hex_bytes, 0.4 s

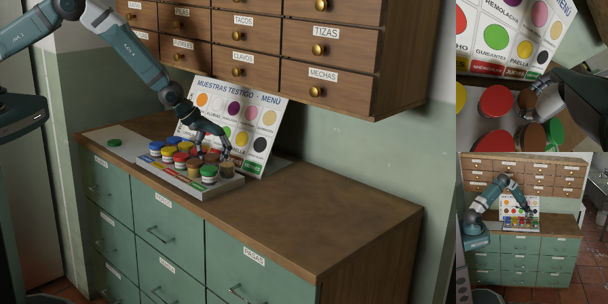R -50 581 1378, 1 100 -1, 100 -1 9, 43, tips 14 17 124, 22 76 125, 4 75 124. Base. Camera 1500, 0 38 92, 100 0 0

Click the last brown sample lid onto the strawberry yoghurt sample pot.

80580178280080080086D7C25FE89B81796385A7FE8A4820800800800
